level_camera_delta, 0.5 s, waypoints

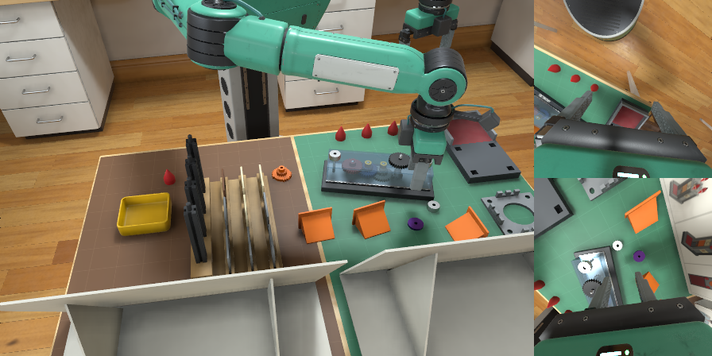R 255 578 617, -1 100 0, -16 0 -99, 44. L 339 520 944, 0 100 0, 90 0 43, 110. Camera 673, -3 68 73, 100 5 0

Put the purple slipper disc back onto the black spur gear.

R506564456499502499500 L500500500
